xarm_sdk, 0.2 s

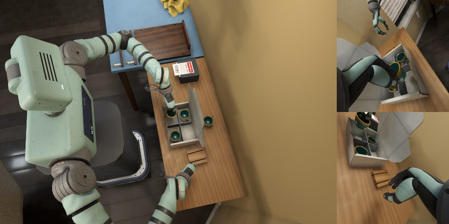R 439 -250 133, 0 0 -100, 82 58 0, 21, tips 13 22 104, 18 56 105, 3 56 105. L 419 68 131, 1 2 -100, -34 94 1, 0, tips 12 -31 105, 17 -43 106, 4 -46 105. Base. Camera 340 -316 1127, 7 34 -94, 98 -19 0
right.set_servo_cartesian([439.2, -250.3, 133.5, -180.0, -0.3, 125.1])
right.set_gripper_position(224)
right.move_thumb(13.0, 22.5, 104.2)
right.move_index(18.0, 56.2, 104.9)
right.move_middle(2.9, 56.4, 104.6)
left.set_servo_cartesian([418.9, 68.5, 131.3, 179.3, 0.6, -160.2])
left.set_gripper_position(3)
left.move_thumb(12.0, -31.5, 104.6)
left.move_index(17.2, -42.7, 105.5)
left.move_middle(3.9, -46.0, 105.2)
base.move(0.0, 0.0, 0.0)

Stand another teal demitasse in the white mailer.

right.set_servo_cartesian([439.1, -250.2, 133.7, -180.0, -0.3, 125.1])
right.set_gripper_position(225)
right.move_thumb(13.0, 22.3, 104.3)
right.move_index(18.0, 56.3, 104.9)
right.move_middle(3.0, 56.5, 104.6)
left.set_servo_cartesian([418.2, 58.7, 129.9, 179.6, 0.3, -160.2])
left.set_gripper_position(0)
left.move_thumb(15.4, -45.4, 99.6)
left.move_index(17.6, -37.9, 102.6)
left.move_middle(3.3, -42.4, 103.3)
base.move(-0.1, 0.0, 0.0)
